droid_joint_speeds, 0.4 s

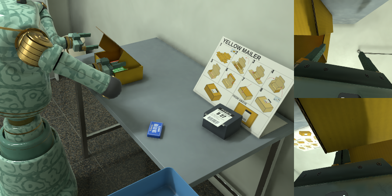R joints 68 22 -106 114 4 -126 148, 513 -53 114, 100 1 2, -1 100 6, 2. L joints 70 60 -112 141 -6 -113 131, 455 236 127, 99 5 -11, -3 98 21, 105. Torso joints 254. Base. Camera -44 -1344 864, 39 73 -56, 89 -46 3

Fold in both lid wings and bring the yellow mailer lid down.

[0.00, 0.00, 0.00, 0.00, 0.00, 0.00, 0.00, 1.00, 0.91, 0.12, -0.07, 0.00, 1.02, 0.56, -1.55, 0.04, 0.000, 0.000, 0.000, 0.000]
